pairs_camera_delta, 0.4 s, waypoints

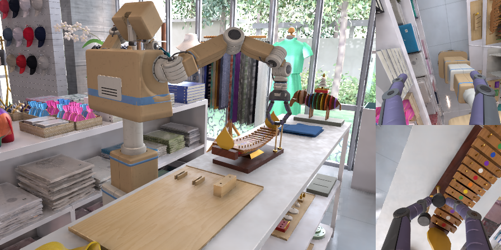R 409 -15 1397, -3 99 15, -98 -6 17, 24, tips 0 -20 146, 0 21 147. L -218 -239 1875, -1 97 25, 72 18 -66, 126, tips 0 75 146, 0 -74 147. Base. Camera 498, 1 -97 -25

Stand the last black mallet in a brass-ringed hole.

R: position x=+0 y=-5 z=-1 grip=+17 thumb thumb_x=+0 thumb_y=-9 thumb_z=+0 index index_x=+0 index_y=+8 index_z=+0 | L: position x=+0 y=+0 z=+0
